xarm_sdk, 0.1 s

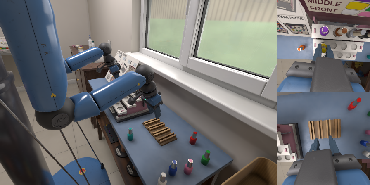R 457 -153 134, 34 4 -94, 11 -99 0, 34. L 415 213 160, 34 -4 -94, -11 -99 0, 18. Base. Camera 112 -607 535, 43 78 -46, 88 -47 3
right.set_servo_cartesian([456.9, -153.5, 133.7, -180.0, -19.9, 6.2])
right.set_gripper_position(311)
left.set_servo_cartesian([414.9, 213.0, 160.5, 179.8, -19.9, -6.0])
left.set_gripper_position(159)
base.move(0.0, 0.0, 0.0)

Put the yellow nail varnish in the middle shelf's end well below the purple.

left.set_servo_cartesian([414.9, 214.4, 155.2, 179.9, -19.8, -6.0])
left.set_gripper_position(3)
base.move(0.1, -0.1, 0.0)
